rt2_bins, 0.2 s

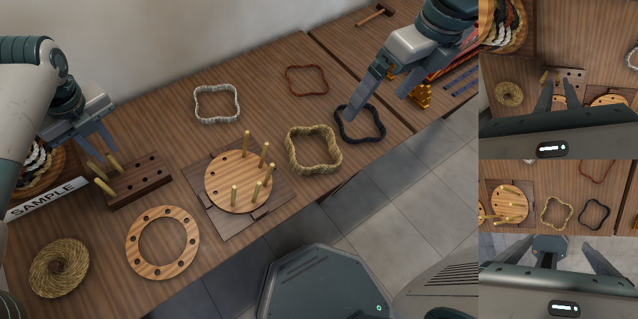R 438 -58 302, 0 0 -100, 0 -100 0, 128. L 651 484 164, 0 0 -100, 34 -94 0, 26. Base. Camera 267 362 701, 39 -24 -89, -45 -89 5

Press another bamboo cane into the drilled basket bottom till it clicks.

0 128 128 128 128 128 128 0 128 128 113 128 128 128 204 128 128 128
